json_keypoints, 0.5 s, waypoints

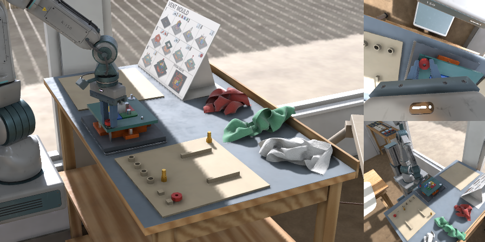R 341 -38 937, 0 0 -100, -39 92 0, 26. Base. Camera -124 -1539 1674, 38 82 -43, 91 -42 0
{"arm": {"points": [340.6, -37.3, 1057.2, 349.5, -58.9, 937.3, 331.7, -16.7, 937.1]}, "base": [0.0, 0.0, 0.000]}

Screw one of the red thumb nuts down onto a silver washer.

{"arm": {"points": [339.9, -36.5, 1058.5, 353.7, -65.1, 938.9, 327.3, -10.3, 938.2]}, "base": [-0.2, 0.0, 0.001]}
